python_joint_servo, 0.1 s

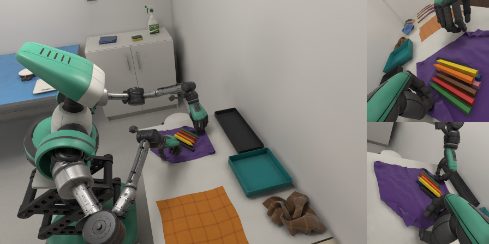R joints 85 69 -58 137 74 -68 27, 462 -127 50, 0 0 -100, 76 64 0, 26, tips 15 26 124, 21 68 125, 4 67 125, -13 68 122, -28 70 109. L joints 83 21 -45 75 80 -82 -40, 639 29 22, 0 -4 -100, -18 98 -4, 0, tips 15 -45 122, 20 -56 126, 4 -53 124, -13 -49 122, -27 -52 109. Torso joints 88. Base. Camera 399 -846 802, 15 77 -63, 97 -24 -5
right.servo_j([1.478, 1.208, -1.006, 2.394, 1.285, -1.194, 0.465])
right.gripper.move(0.026)
right.move_thumb(0.015, 0.026, 0.124)
right.move_index(0.021, 0.068, 0.125)
right.move_middle(0.004, 0.067, 0.125)
right.move_ring(-0.013, 0.068, 0.122)
right.move_little(-0.028, 0.070, 0.109)
left.servo_j([1.448, 0.362, -0.788, 1.301, 1.388, -1.438, -0.705])
left.gripper.move(0.000)
left.move_thumb(0.015, -0.045, 0.122)
left.move_index(0.020, -0.056, 0.126)
left.move_middle(0.004, -0.053, 0.124)
left.move_ring(-0.013, -0.049, 0.122)
left.move_little(-0.027, -0.052, 0.109)
torso.move(0.088)
base.move(0.000, 0.000, 0.000)

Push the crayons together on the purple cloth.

right.move_thumb(0.015, 0.027, 0.124)
left.servo_j([1.480, 0.359, -0.775, 1.269, 1.402, -1.464, -0.719])
left.move_thumb(0.019, -0.064, 0.112)
left.move_index(0.020, -0.040, 0.119)
left.move_middle(0.004, -0.048, 0.121)
